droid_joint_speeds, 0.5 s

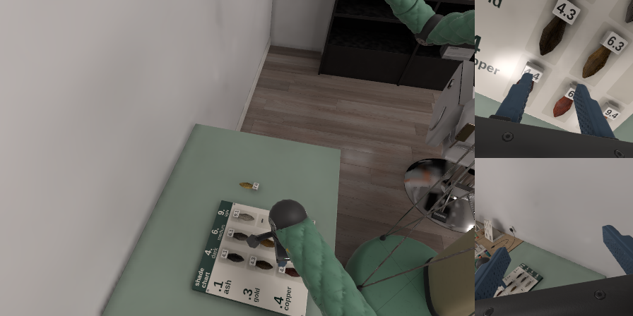R joints 24 53 6 113 -75 55 -22, 751 -420 579, 62 78 -10, 76 -63 -13, 110. L joints 35 56 -55 114 60 -89 -112, 632 314 73, -2 -1 -100, 32 -95 0, 50. Torso joints 820. Base. Camera 647 667 916, 19 -60 -78, -96 -29 -1

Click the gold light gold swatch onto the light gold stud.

[0.00, 0.00, 0.00, 0.01, 0.00, 0.00, 0.00, 0.00, -0.02, -0.34, 0.15, -0.11, -0.17, -0.24, 1.48, 0.55, 0.000, 0.000, 0.000, 0.000]
